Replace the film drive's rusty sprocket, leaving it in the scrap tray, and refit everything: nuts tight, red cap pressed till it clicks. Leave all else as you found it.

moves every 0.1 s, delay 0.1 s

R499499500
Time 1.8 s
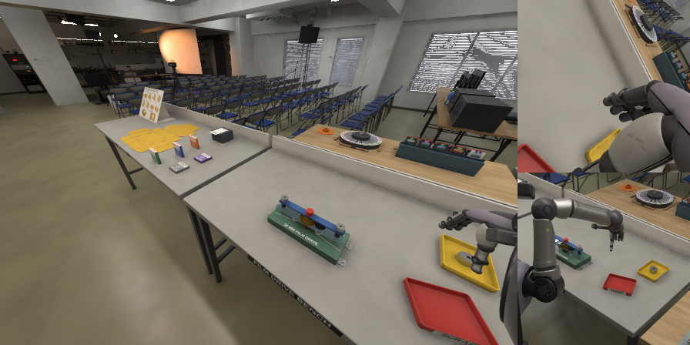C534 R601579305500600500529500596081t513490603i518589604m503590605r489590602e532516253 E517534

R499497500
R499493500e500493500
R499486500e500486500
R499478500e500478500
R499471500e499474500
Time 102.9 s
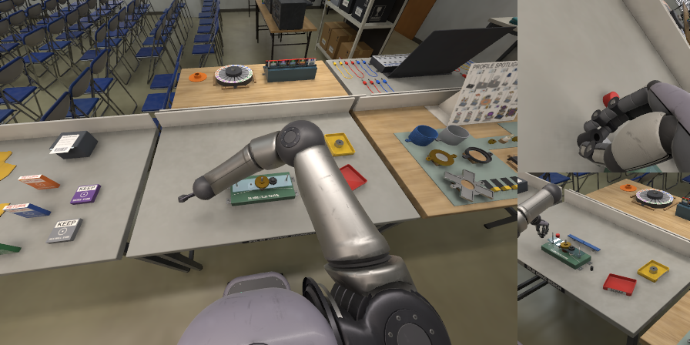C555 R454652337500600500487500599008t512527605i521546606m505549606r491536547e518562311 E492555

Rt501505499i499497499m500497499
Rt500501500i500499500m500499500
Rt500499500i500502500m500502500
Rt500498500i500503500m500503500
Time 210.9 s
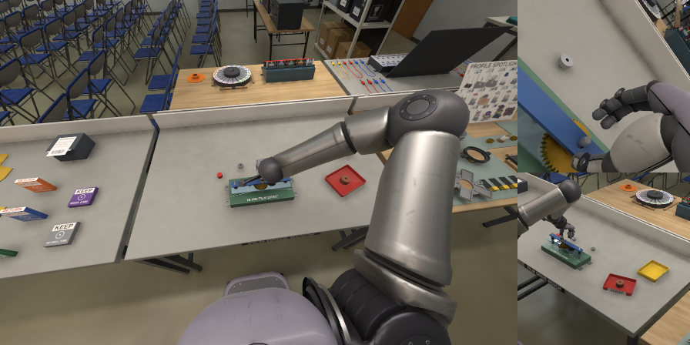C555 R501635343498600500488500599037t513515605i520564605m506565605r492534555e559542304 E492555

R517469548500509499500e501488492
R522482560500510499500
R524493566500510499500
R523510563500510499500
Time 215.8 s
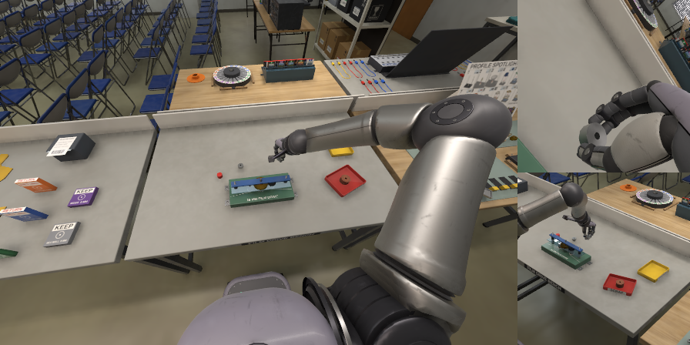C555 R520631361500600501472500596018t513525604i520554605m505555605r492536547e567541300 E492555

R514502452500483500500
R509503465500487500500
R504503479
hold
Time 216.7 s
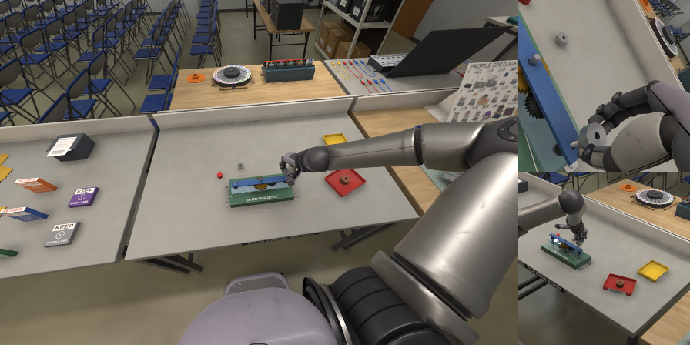C555 R524632345500600500453500588018t513525604i520554605m505555605r492536547e581540289 E492555

R500502498
R500502499
R499504499
R499506499
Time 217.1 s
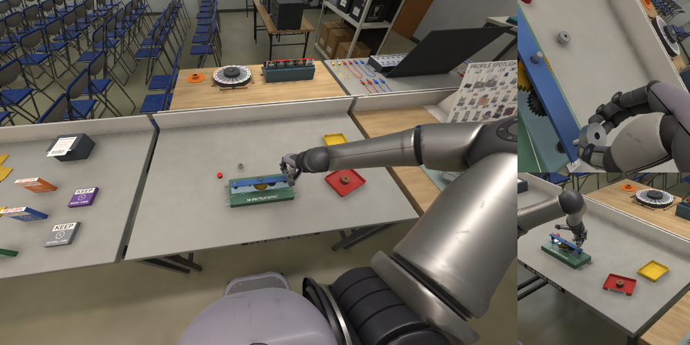C555 R525633345500600500453500588018t513525604i520554605m505555605r492536547e581540289 E492555

R499505499
hold
Rt500516495
hold
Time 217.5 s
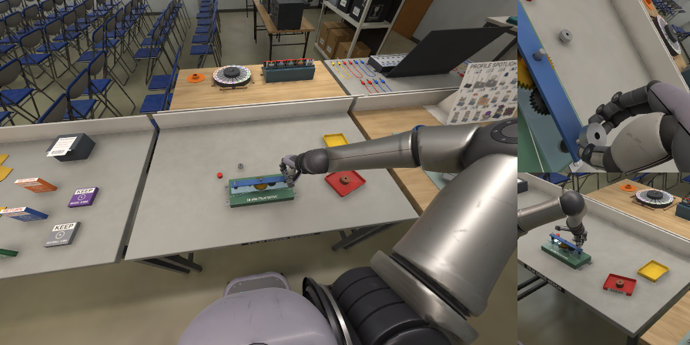C555 R525635345500600500453500588018t513525604i520554605m505555605r492536547e581542290 E492555

hold
R500503499
R499507499500504499500
R499507499500523499500
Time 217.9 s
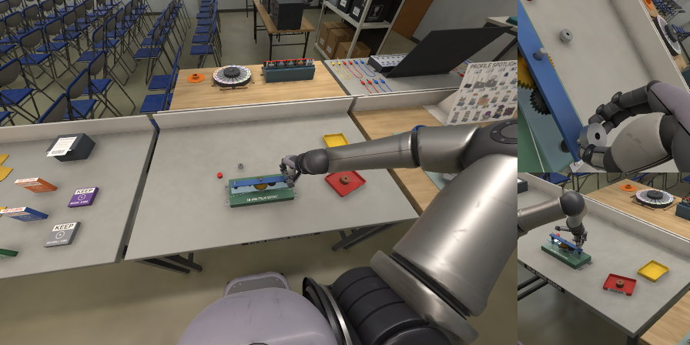C555 R525635345500600500453500588018t512525604i520554605m505555605r492536547e581542290 E492555

R499504499500544499500
R500501500500561500500
R500500499501569500500e470510529
R500500499501572500500
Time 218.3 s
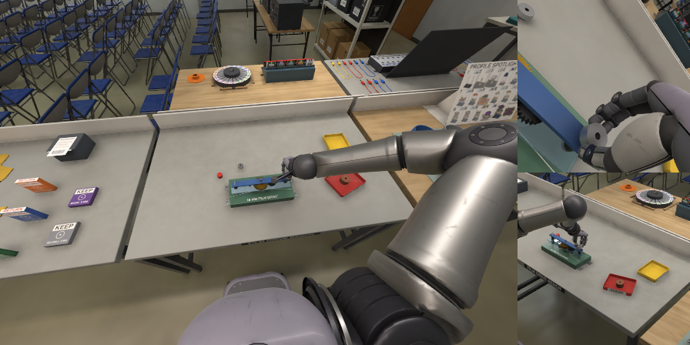C555 R525637345500600499499501600018t512525604i520554605m505556605r492536547e581547294 E492555

R501500499501573499500
R501500499501573499500
R500500498500573498500
R500500498500572499500
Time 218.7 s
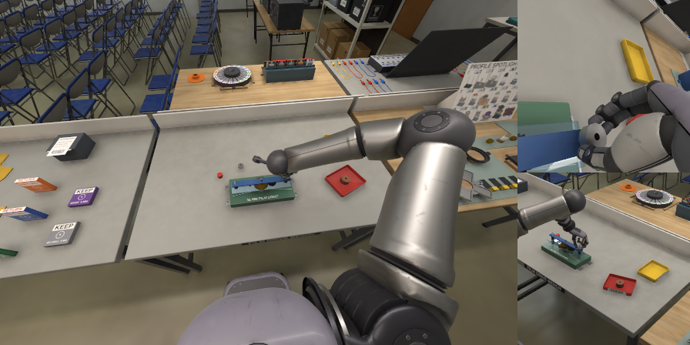C555 R525636345499600500572501569018t512524604i520553605m505555605r492536547e568549304 E492555

R500501498500572499500
R500500498500572499500
R500500497500573499500
R500500497500573500500
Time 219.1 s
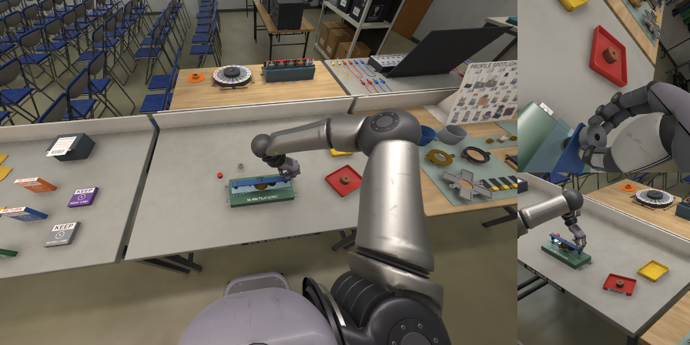C555 R525636345500600500600500495018t512524604i520553605m505555605r492536547e556554310 E492555

R500500497500573500500t503517495
R499500498500572500500
R499501498499572500500
R499501498499572500500
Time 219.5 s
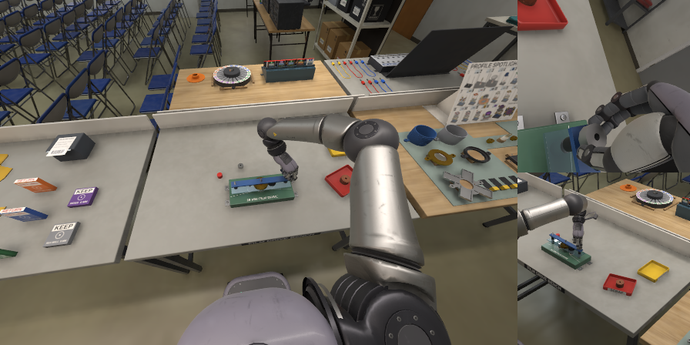C555 R525636345500600500565500424018t513523604i520553605m505554605r492536547e552560312 E492555

R499501498500573500500
R499500499500573500500
R499500499500573500500
R499500499500573500500
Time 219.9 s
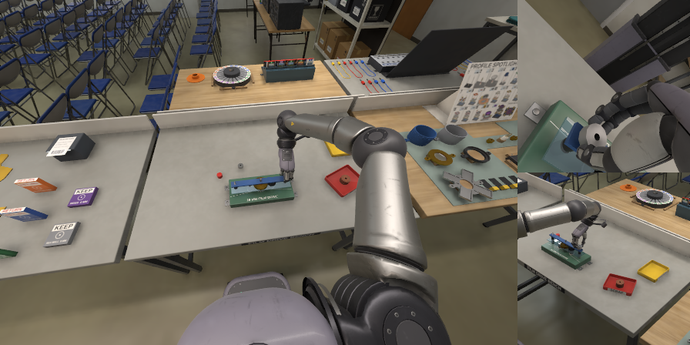C555 R525637345500600500490500401018t513523604i520553605m505554605r492536547e558565311 E492555

R499500499500573500500
R499501499500573500500e552496470
R499500500500573500500
R499500500500573500500
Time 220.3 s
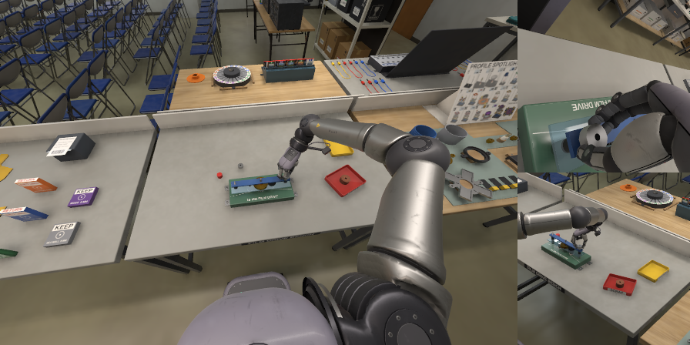C555 R525637345501600500421501439018t512524604i520553605m505554605r492536547e573564305 E492555

R499501500500570501500t501513496i499495499m500494498
R499500500501551502500t500504499i500498499m500498499
R499500500501530502500t500499500i500501500m500501500
Rt501498500i500502500m500502500
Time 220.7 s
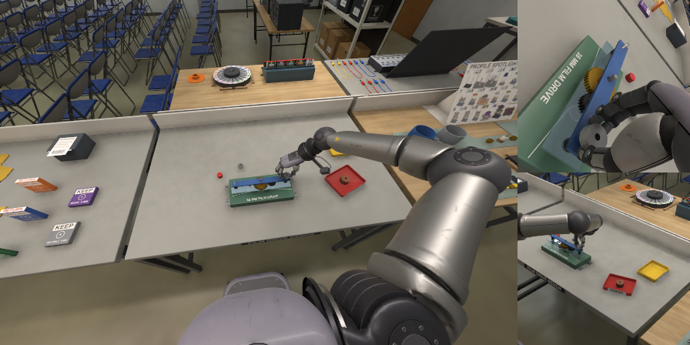C555 R525637345501600499400501504019t512523604i520554605m505555605r492536547e585561294 E492555

Rt501497500i500503500m500503500
Rt501496500i500504500m500504500
Rt500494500i500507500m500505500r500499504
Rr500498505
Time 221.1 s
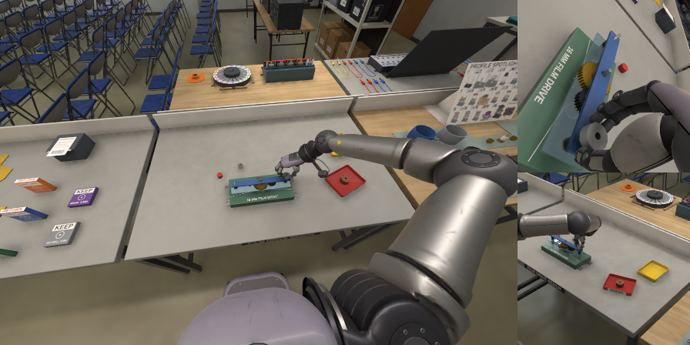C555 R525637345500600499401500511026t512519604i520558605m505559605r492536547e587560292 E492555

Rt500497500r500498507
R499499499500488500500m500501500
R500500499500466499500r500500504
R500500499500445500500
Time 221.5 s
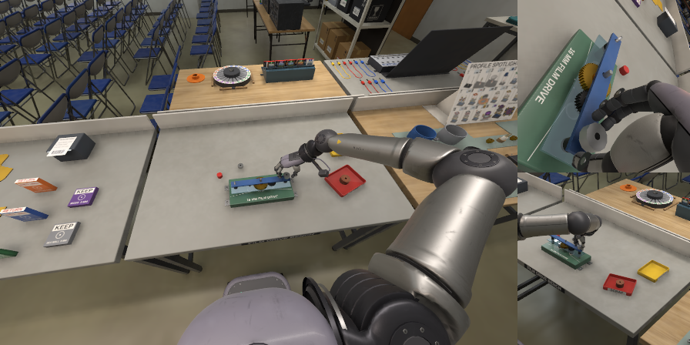C555 R525637345500600500400500505034t512516604i520563605m505562605r492534554e587560293 E492555

R499499500500433500500
R498499500499429501500
R498498499499428501500
R498498498499428501500
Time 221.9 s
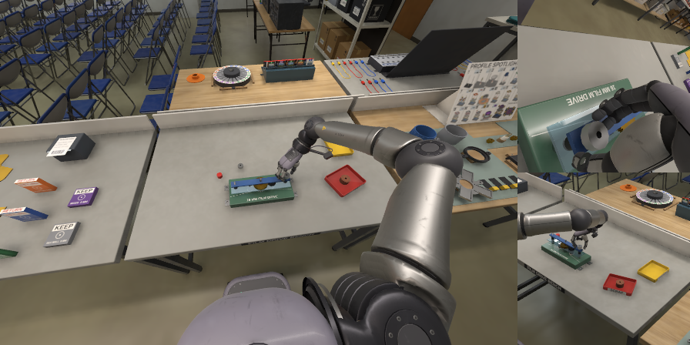C555 R525637345501600500422501437034t512516604i520563605m505562605r492534555e576564302 E492555

R499498498500427500500
R499498499500427500500
R499498499500427500500
R499499499499428499500
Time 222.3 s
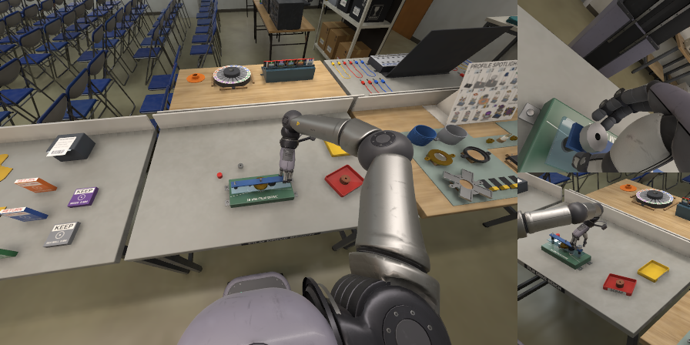C555 R525637345500600501493501400034t512516604i520563605m505562605r492534555e561566310 E492555

R499499499499428499500
R499498499500428499500
R499498499500428500500
R499498499500428500500
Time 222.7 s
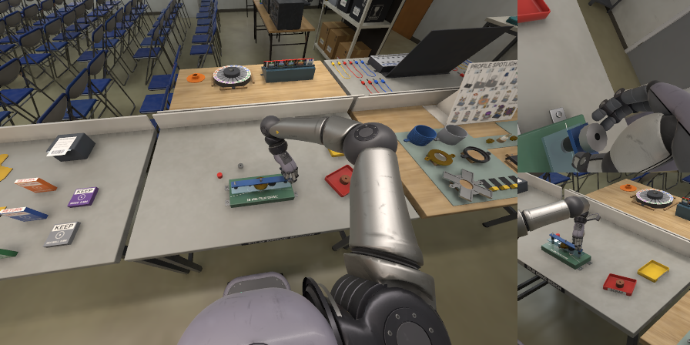C555 R525637345500600500568500427034t512516604i520563605m505562605r492534555e553563312 E492555

R499499499499428500500
R499499499500428499500
R499499499500429499500
R499498499500428499500
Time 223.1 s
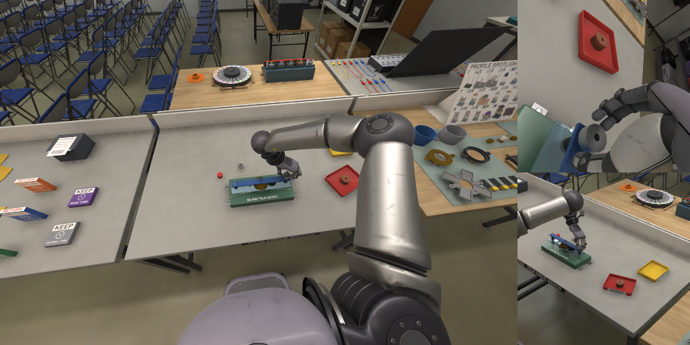C555 R525637345500600500600500500034t512516604i520563605m505562605r492534555e555556311 E492555

R499499499500428500500e535485482
R499499498500428500500
R499499498500428500500
R498498498500428500500
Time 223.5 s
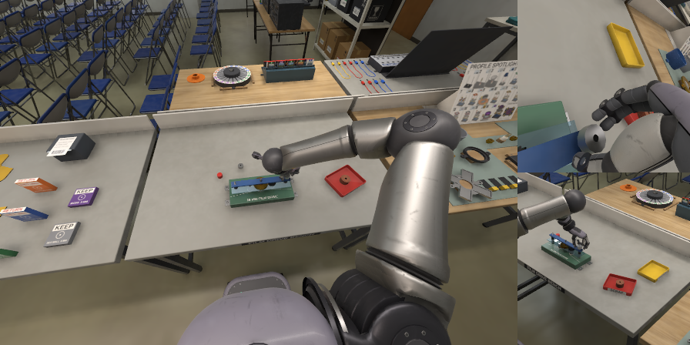C555 R525637346500600500569500572034t512516604i520563605m505562605r492534555e565550305 E492555

R498498498500428499500e548499466
R498498498500428499500t500505500i500496500m500495500
R498499498500428500500
R499499499501440500500t500505500i500496500
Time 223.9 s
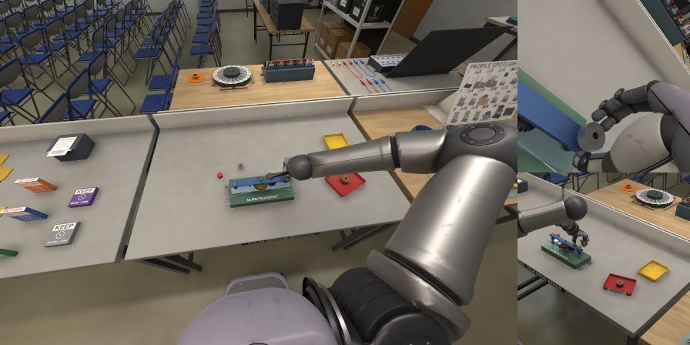C555 R525637345501600499495501600030t512518604i520561605m505560605r492534555e579549295 E492555

R499498500501462501500t500504500i500496500m500495500
Rt500504500i500496500m500495500
Rt500504500i500496500m500495500
Rt500504500m500501500
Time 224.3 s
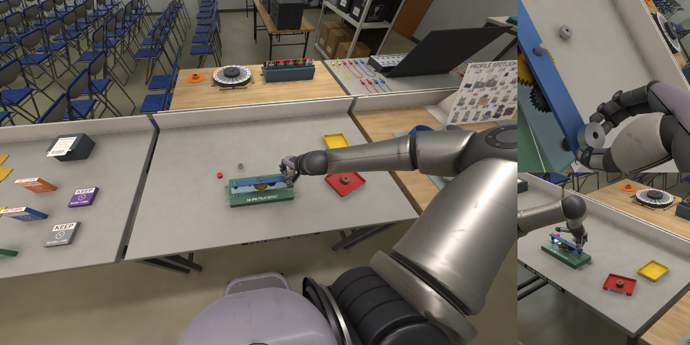C555 R525636345500600500454500589021t513522605i520557605m505555605r492534555e583545290 E492555

Rt500504499i500499500m500498499
Rt501510497i499496499m500495498r500500498
Rt501514496i499493498m500492497
R498500499500504500500t501510497i499494498m500494498r500500497
R498500499500523500500t501511497i499493498m499493498
R498499499500544500500r500500498
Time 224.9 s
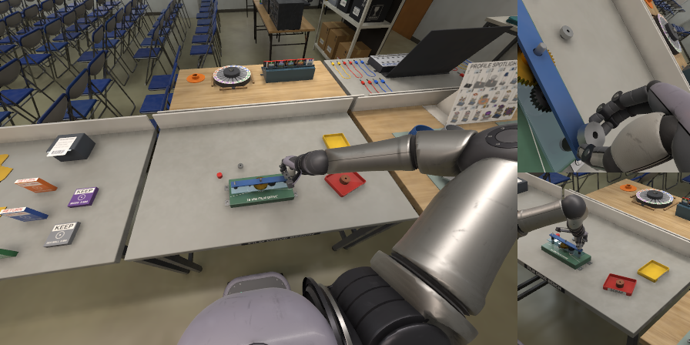C555 R525636345500600500454500589018t513524604i520556605m506554605r492534553e583545290 E492555

R499499499501561500500t502513496m500493497r500500498
R499499500501569500500t503515496i499493498m500492497r500500498e469508530
R499499500501572499500t503516495i499492498m500491497r500500498
R499499500501573499500r500500498
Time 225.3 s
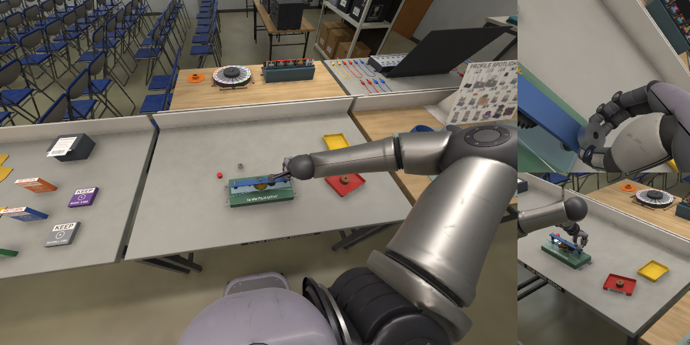C555 R525637345500600499509501600018t511524604i520555605m505554605r492534551e579549296 E492555

R499499499501573499500m500492497r500501498
R499499499501573499500t504517495r500501498
R499499499501573499500e462517522
R499499499500573499500
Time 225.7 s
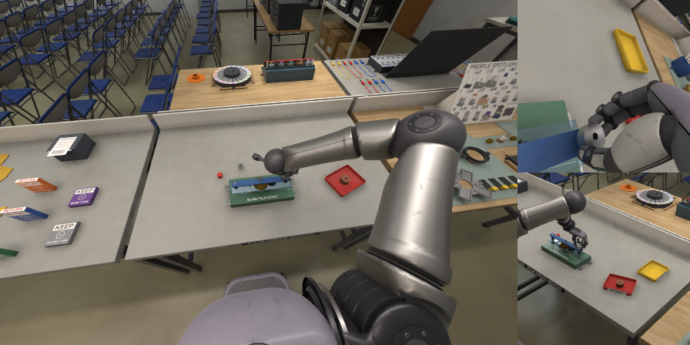C555 R525637345499600500578501562017t511524604i520554605m505553605r492535549e565551306 E492555

R499499500500573499500r500501499
R499499500500573499500
R499499500500573499500
R499499500500573500500
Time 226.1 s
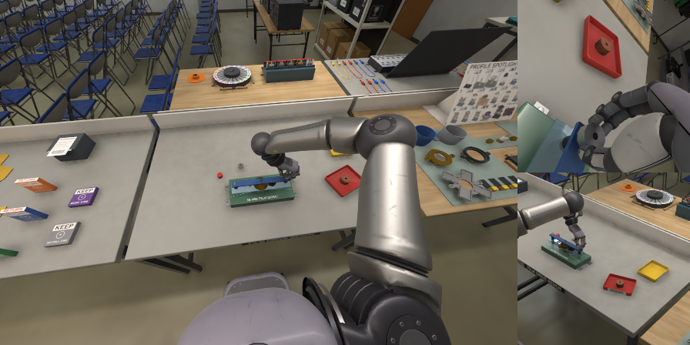C555 R525637345500600500599500485018t511524604i520554605m505553605r492536547e555557311 E492555

R500499500500573500500
R500499500500573500500
R500499499500573500500
R500499499500573500500
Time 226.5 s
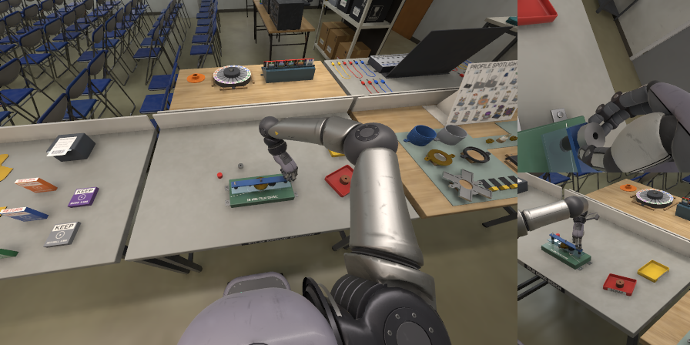C555 R525637345500600500557501418017t511524604i520554605m505553605r492536547e553564312 E492555

R500499499500573500500
R501499499499573500500
R501499499499573500500
R501499499499574500500t505517495
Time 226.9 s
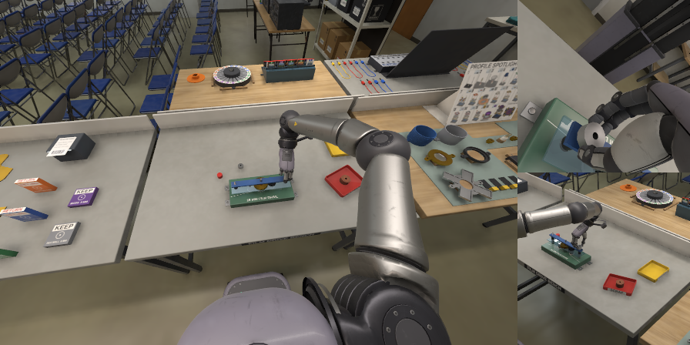C555 R525637345500600501480501402018t512524604i520554605m505553605r492536547e562566310 E492555

R501499499500574500500
R500499499500574501500
R500499498500574501500
R500499498500570502500t503513496i499494498m499494497
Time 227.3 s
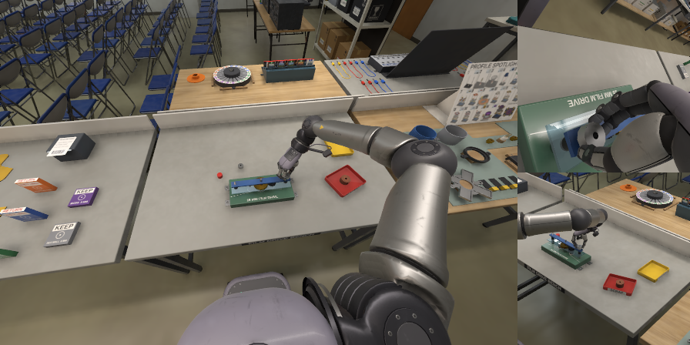C555 R525637345501600501415502447017t512524604i520555605m505553605r492536547e578565301 E492555

R500499498500551502500t501504499i500498499m500498499
R499499498500529502500t500499500i500501500m500501500
Rt500497500i500502500m501502500
Rt501496500i500503500m500503500
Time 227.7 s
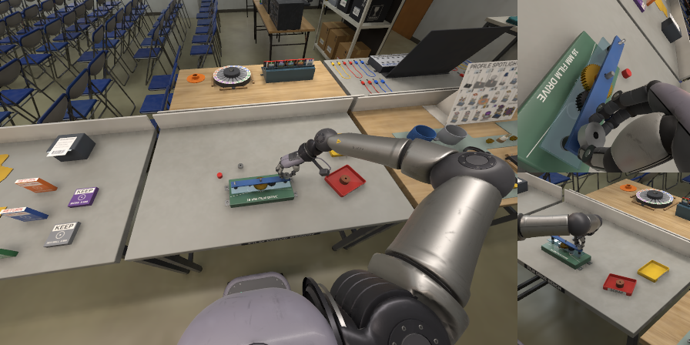C555 R525637345500600501400500507019t511523604i520556605m505555605r492536547e587561292 E492555

Rt501496500i500504500m500504500
R499499499500501500500t501494500i500505500m500507500r500499504
Rt500496500
Rt500497500m500503500r500499504
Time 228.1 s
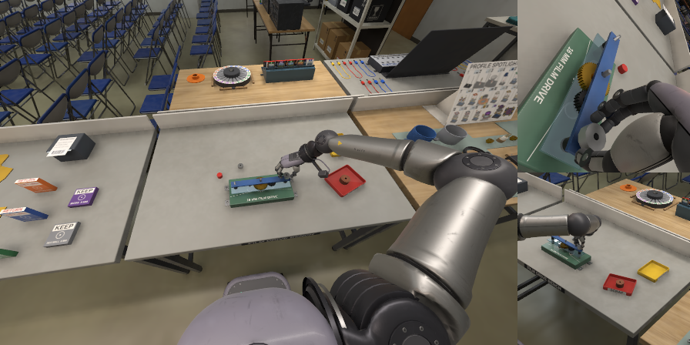C555 R525637345500600500401500511029t512519604i520560605m505559605r492536548e588561292 E492555

Rr500499504
R500500499500488500500r500499504
R500500499500466499500
R499500500500445499500r500500502
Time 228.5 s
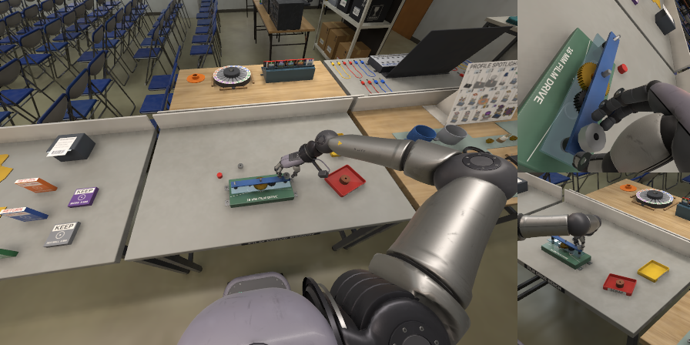C555 R525637345500600500400500509034t512516604i520562605m505562605r492534553e588561292 E492555

R498499500499433500500
R497499500499429501500
R498498499499428501500
R499498499499428501500
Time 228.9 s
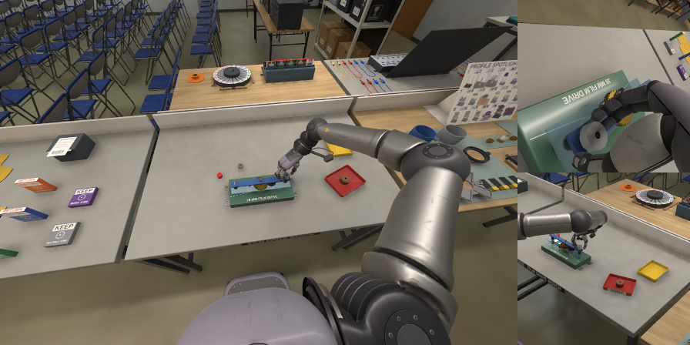C555 R525637345501600500416501445034t512516604i520562605m505562605r492534555e577565302 E492555

R499498498499427500500
R499499499499427500500
R499499499499428500500
R499499499499428500500
